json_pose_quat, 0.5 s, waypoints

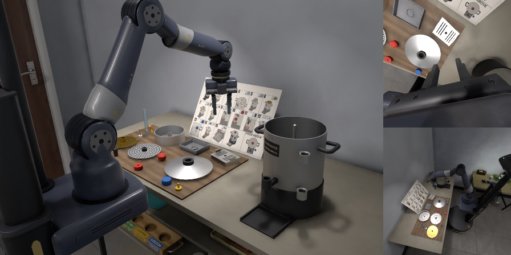R 576 -29 1025, 0 -1 -100, 72 -70 0, 41. Base. Camera -342 -832 1460, 64 67 -38, 71 -70 -6
{"arm": {"position": [0.576, -0.029, 1.025], "rotation": [0.003, 0.922, 0.388, 0.000], "gripper": 0.041}, "base": [0.000, 0.000, 0.000]}

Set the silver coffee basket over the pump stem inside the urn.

{"arm": {"position": [0.596, 0.162, 0.969], "rotation": [0.001, 0.922, 0.388, 0.001]}}
